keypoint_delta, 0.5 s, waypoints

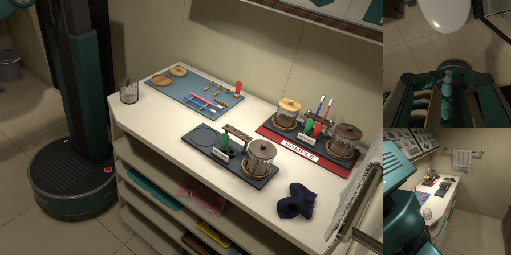R -1064 612 921, 0 100 0, -7 0 100, 11, tips 0 -12 151, 12 7 152, -13 7 151. Base. Camera 821, 5 63 77, 100 -8 0

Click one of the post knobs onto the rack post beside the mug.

R500500499504500487502500513t500523485i465484471m535483472 B595511639
